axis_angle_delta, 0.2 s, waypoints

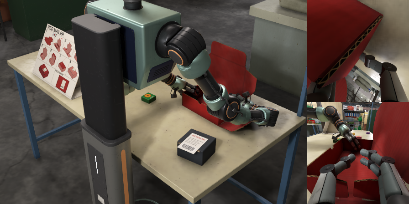R 503 -83 85, 0 100 -8, 99 1 11, 10, tips 0 -14 145, 12 13 147, -12 13 147. L 499 111 27, 64 -40 -65, -6 83 -56, 6, tips 0 11 142, 12 -8 142, -12 -17 147. Base. Camera -773 -1050 1048, 56 64 -52, 75 -66 -3

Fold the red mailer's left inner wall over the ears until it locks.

right position: 0.1 0.1 -0.2; rotation: 0.47 0.87 0.16 0.4; gripper: 1.0; index: 0.0 0.0 0.0; middle: 0.0 0.0 0.0
left position: -0.2 -0.1 0.1; rotation: -0.66 -0.52 -0.54 3.8; gripper: 0.0; thumb: 0.0 -2.1 -1.1; index: 0.0 1.2 -0.5; middle: 0.0 2.1 -1.0
base: 0.0 0.0 0.0
